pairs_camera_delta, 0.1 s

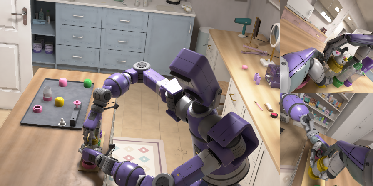R -231 226 1815, -10 88 46, -39 39 -83, 58, tips 14 10 125, 24 82 126, 6 83 125, -10 40 66. L -235 268 1831, -2 -17 99, 99 9 4, 49, tips 15 -15 124, 24 -79 126, 6 -79 125, -10 -43 56. Base. Camera 1155, 10 -88 -46

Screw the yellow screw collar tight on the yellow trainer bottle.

R: position x=+0 y=+0 z=+0 rotation rx=+0.0 ry=+0.4 rz=+0.2 grip=-3 thumb thumb_x=+1 thumb_y=+2 thumb_z=+0 index index_x=+0 index_y=-3 index_z=+0 middle middle_x=+0 middle_y=-3 middle_z=+0 ring ring_x=+0 ring_y=+0 ring_z=+0 | L: position x=+0 y=+0 z=+0 rotation rx=+0.1 ry=+0.0 rz=+0.0 grip=-15 thumb thumb_x=+3 thumb_y=-36 thumb_z=-11 index index_x=-1 index_y=+18 index_z=-3 middle middle_x=-1 middle_y=+17 middle_z=-4 ring ring_x=+0 ring_y=+0 ring_z=+0 | base forward=+0 left=+0 turn_left=+0.0
